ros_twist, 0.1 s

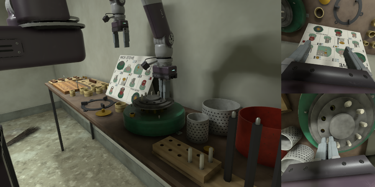R 466 -109 131, 0 0 -100, 0 100 0, 9. L 487 241 337, 0 -1 -100, 0 100 -1, 94. Base. Camera -36 -625 352, 57 77 -28, 80 -60 -6

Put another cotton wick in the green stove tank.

right_twist: {linear: {x: 0.000, y: 0.000, z: 0.000}, angular: {x: 0.00, y: 0.00, z: 0.00}}
right_gripper: {position: 0.024}
left_twist: {linear: {x: -0.003, y: 0.000, z: 0.001}, angular: {x: 0.00, y: 0.00, z: 0.00}}
left_gripper: {position: 0.094}
cmd_vel: {linear: {x: 0.000, y: 0.000}, angular: {z: 0.00}}
